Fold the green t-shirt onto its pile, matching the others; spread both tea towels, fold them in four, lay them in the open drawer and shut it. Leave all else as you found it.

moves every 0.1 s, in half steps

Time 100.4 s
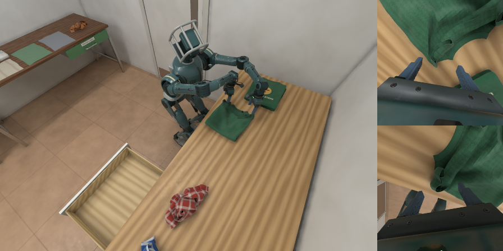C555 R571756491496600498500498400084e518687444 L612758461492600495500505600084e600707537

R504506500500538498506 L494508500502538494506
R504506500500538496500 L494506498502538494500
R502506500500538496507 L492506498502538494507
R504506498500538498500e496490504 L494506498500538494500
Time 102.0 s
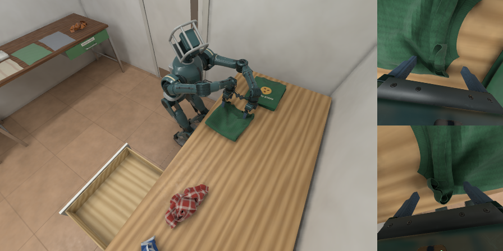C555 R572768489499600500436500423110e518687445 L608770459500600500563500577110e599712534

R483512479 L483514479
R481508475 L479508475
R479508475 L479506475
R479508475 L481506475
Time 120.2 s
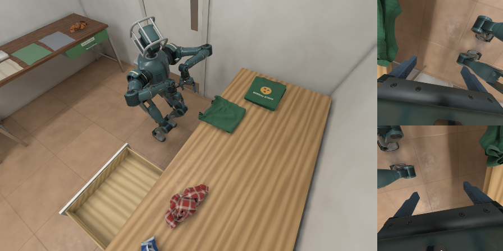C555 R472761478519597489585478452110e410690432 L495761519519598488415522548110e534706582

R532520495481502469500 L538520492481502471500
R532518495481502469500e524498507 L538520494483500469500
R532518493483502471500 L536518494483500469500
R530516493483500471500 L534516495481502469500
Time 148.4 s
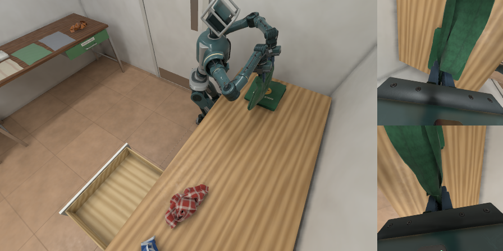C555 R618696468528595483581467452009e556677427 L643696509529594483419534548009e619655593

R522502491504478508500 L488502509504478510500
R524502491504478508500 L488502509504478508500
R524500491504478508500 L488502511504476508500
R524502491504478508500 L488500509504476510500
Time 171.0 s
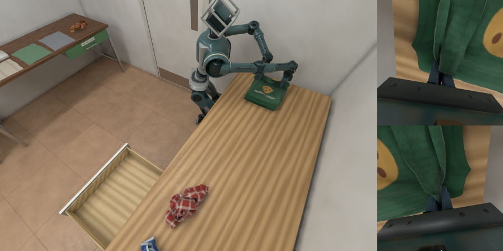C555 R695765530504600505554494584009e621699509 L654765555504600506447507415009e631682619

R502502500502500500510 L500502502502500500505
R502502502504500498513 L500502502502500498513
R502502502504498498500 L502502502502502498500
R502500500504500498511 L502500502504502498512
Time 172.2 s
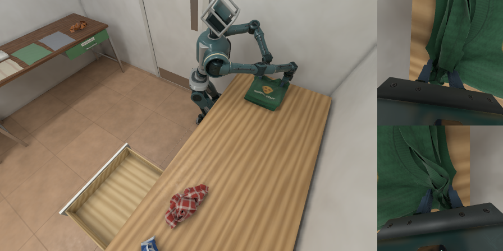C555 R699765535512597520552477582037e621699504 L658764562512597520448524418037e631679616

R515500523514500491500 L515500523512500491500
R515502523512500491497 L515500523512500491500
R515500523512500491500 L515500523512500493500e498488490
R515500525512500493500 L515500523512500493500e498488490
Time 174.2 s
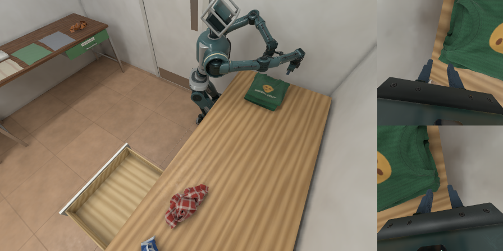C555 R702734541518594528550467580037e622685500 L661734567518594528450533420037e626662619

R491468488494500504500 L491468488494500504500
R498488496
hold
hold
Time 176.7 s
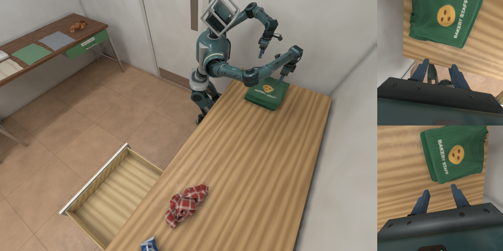C555 R655702482509598515554483583054e585665442 L633697541500600500449500414055e619648615

hold
L500502502
hold
hold
hold
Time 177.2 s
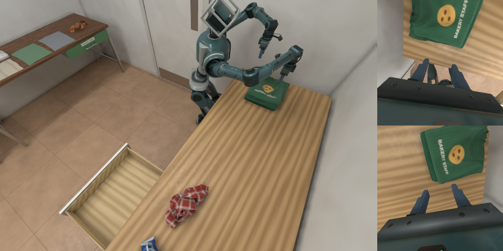C555 R655702482508599515554483582056e585665442 L633697541500600500449500414055e619648615

R510534508498500502500 L503536486
R521564515496500502500 L505570470
R529584519494498504500 L504590460500502500500e516534463
R529580521492498504500 L504586462e512532463
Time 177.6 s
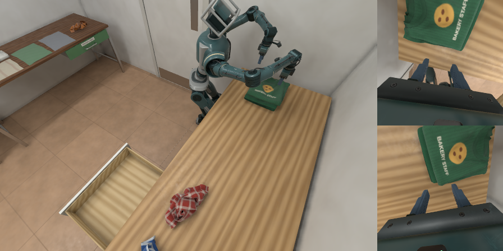C555 R659713485507599512554486583056e589668444 L633709536500600500448500414055e622653611

R525580523492500504500 L502588464
R525578521494500502500e535518522 L504588464
R527578519494500502500e535520524 L504586462500502500500
R527578519494498502500e537522528 L504586462
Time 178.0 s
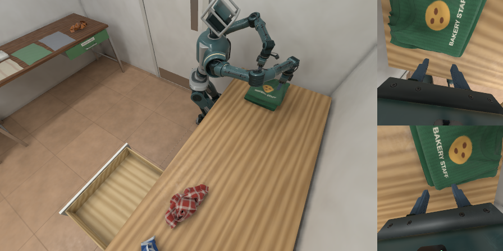C555 R664729489504600507554492584056e597672449 L634727528499600500447500415055e624661602

R525580521494498504500 L504588464
R525578519492500504500 L504588464
R527578519492500502500 L502586464500500498500
R525576519494500502500 L503582466e496546456
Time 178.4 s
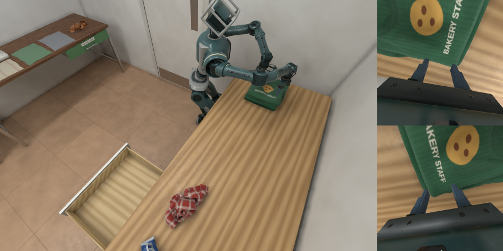C555 R670746493501600502553498584056e605678456 L635745521500600500447500415055e626672593

R515562511 L503566476e495532468
R504550504 L501550488
R500538498 L500538498
R498540498e502512502 L498540500
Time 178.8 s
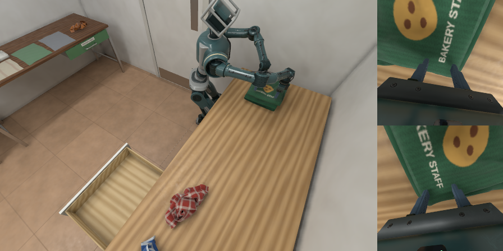C555 R672757494500600500553500585056e608684459 L635757518500600500447500415055e625678589

R498538498 L500540498
R498536498 L498538498
R500524498 L498522498
L500508500
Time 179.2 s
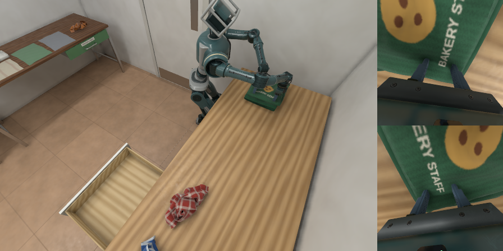C555 R671764494500600500553500584056e608687460 L634764517500600500447500415055e625683587

R500500500500500500497
R500500500500500500496
R500500500
R500500500500500500503
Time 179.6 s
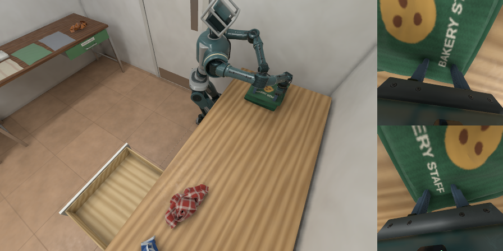C555 R672764494500600500553500584052e609687460 L634764517500600500447500415055e625683587

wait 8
R500502500 L500502500
hold
hold
R500502500 L500502500
hold
R500504500 L500504500
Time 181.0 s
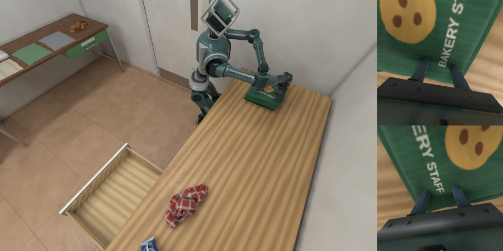C555 R671765494500600500553500584055e609687460 L634765517500600500447500415055e625683587

hold
hold
R500502500
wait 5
L500502498
R498500496 L498502496
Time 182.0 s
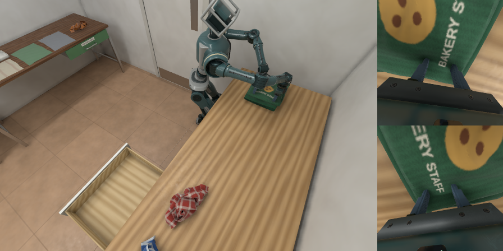C555 R671765494500600500553500584055e609687460 L634765517500600500447500415055e625683587

R496502494 L496502494
R496502492 L494502492
R496502492 L494502492
R496502490 L496502492
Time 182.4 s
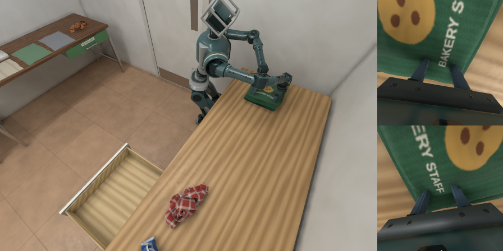C555 R671765493500600500553500585055e608687459 L633765516500600500447500415055e625684586

R496500490 L496502492
R494500492 L496502492
R494502494 L496502492
R496502492 L496502492
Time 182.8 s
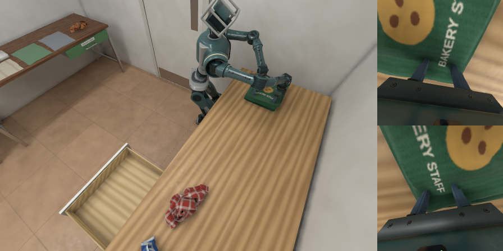C555 R669765491500600500553500585055e607687457 L633766514500600500447500415055e624684585

R496502492 L494502492
R496502492 L494502494
R496502494 L496502494
hold
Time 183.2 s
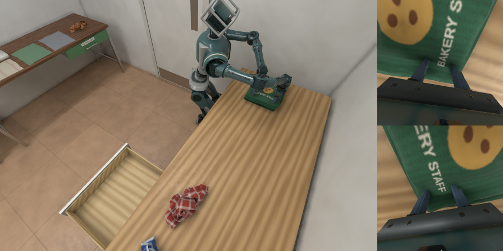C555 R669766490500600500554500584055e606687456 L632766513500600500447500415055e624685583

hold
hold
hold
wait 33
R500476500 L500476500
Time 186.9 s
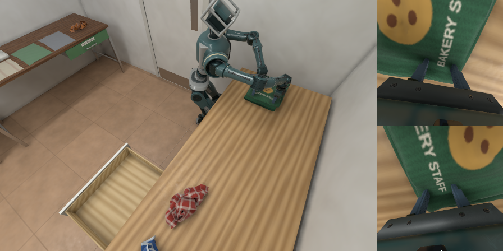C555 R669766490500600500553500585055e606687456 L632766513500600500447500415055e623685583

R500452498 L500452500
R500438500 L500438500
R498442498500502500503 L500440502
R494454496500516500500e490472492 L503452512e503466516
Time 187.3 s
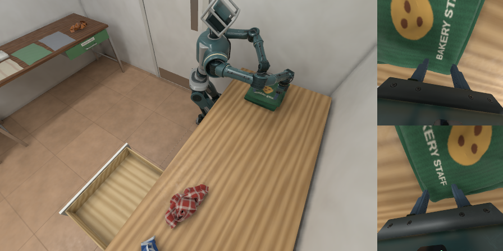C555 R668754489500600500555499584058e604683454 L632754513500600500447500415055e624679585

R486468495500530500506 L503464524500498500500
R482474495500538500500 L505470530500496500500
R482476493498538500503 L507472532500494502500
R482476493498538500500 L507472530500494502500
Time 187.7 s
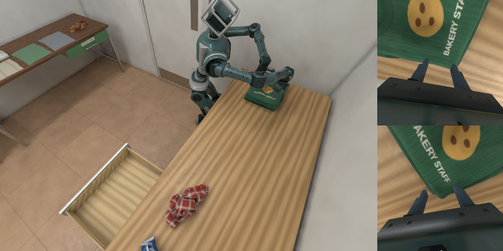C555 R665748488501600500575500567064e601679452 L633747519500600500450500414055e625674591

R482476493500540500504 L507472530500494500500
R480476493500540500500 L505472530
R480476493500538502503e483482489 L505472532500496500500
R482476493500538502500e484478491 L507472532500494500500
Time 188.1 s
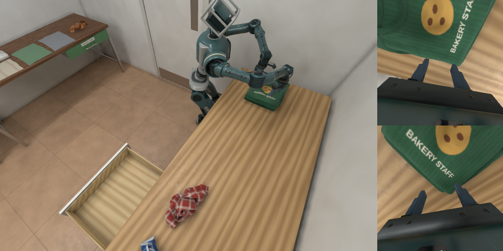C555 R661743487500600500590500543071e598676449 L634741526500600500453500412055e626669598

R482476493500538500503 L507470530
R482476493500540500500 L505472530502496500500
R482476493500540500503 L505470530502496502500e497474528
R482476493500538500500 L505472530500494502500
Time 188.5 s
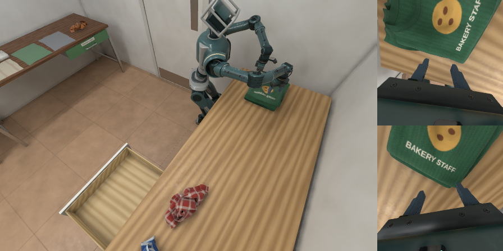C555 R657738485500600500599500516077e594673446 L635735532500600500455500410055e626665604

R480474491500538500503 L507472530500494500500
R480476493500538500500 L507472532
R482476493500540500504 L507470530500496500500
R482476493500540502500 L507470530500494500500
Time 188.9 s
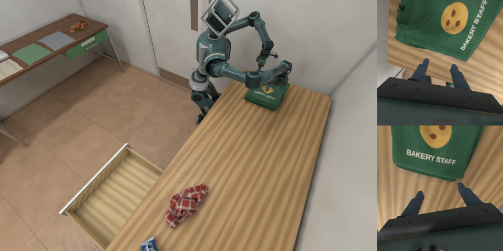C555 R653733484501600500599499487084e590671443 L637729538500600500459500409055e626661611

R482474493500538502503 L505472530500494500500
R482474493500538500500e482484493 L505472530500496500500
R482476495500538500503e482484493 L505472532500496500500
R482476493500538500500e482486493 L505472532500496502500
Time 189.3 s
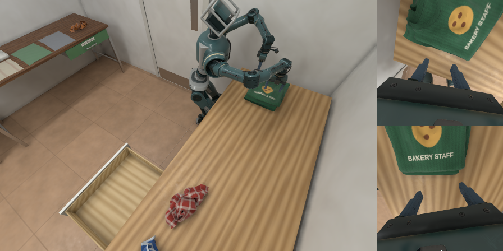C555 R649728482500600500592500461090e586668442 L638723545500600500462500408055e625659618

R482476493500540500503 L507470530500494500500
R480476493500540500500 L507472530500494500500
R480476493500538500504 L505472530
R482476493500538500500 L505472530500496500500
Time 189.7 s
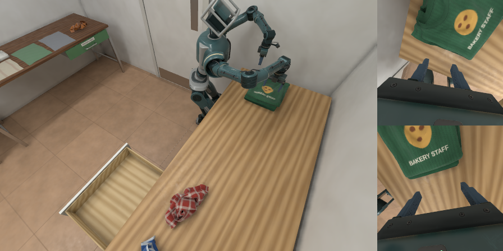C555 R645723481501600500579500439097e582667440 L639718550500600500465500406055e624656624

R482476493500538502503 L507470530500494500500
R482476493500538502500 L507472532
R482476493500538500503 L507472530502496500500e489484523
R482476493500540500500 L505472530502496500500e487482523
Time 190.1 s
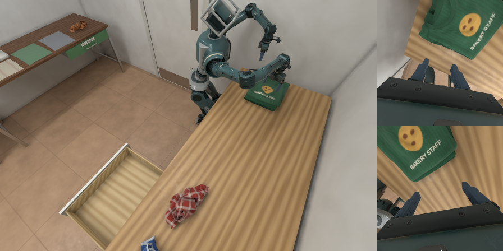C555 R641718479500600500556500417103e579665438 L641711557500600500469500405055e622654630

R482474493500540500503 L505470530500494500500
R482476493498538500500 L507472532
R482476495498538500504e482488497 L507472530500496502500
R480476493500538500500e482488497 L505472530500494502500
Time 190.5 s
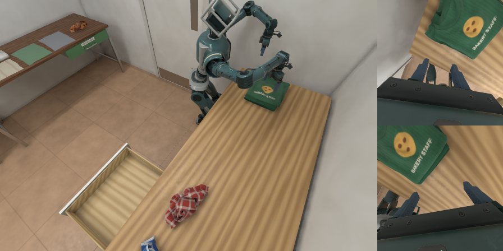C555 R637713478500600500531500405110e575664437 L642706564499600500472500404055e619652635

R482478493500536500500 L505472528500494500500
R488486495500524500500 L505482518
L502494506
hold
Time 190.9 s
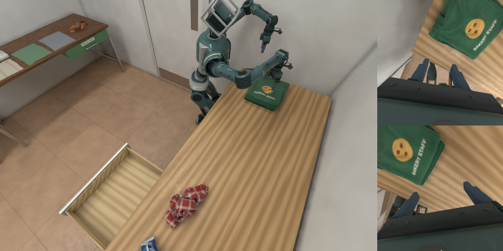C555 R635710477500600500517500401110e572663436 L643702567500600500474500404055e618651638

hold
hold
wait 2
B500498498
B499495496
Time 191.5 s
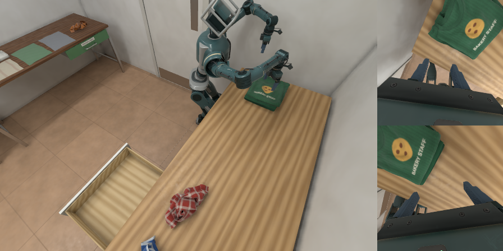C555 R635710476500600500517500401110e572663436 L643702566500600500473500404055e618651638

R500500500 B498492494
B498490492
B498487490
B498485488
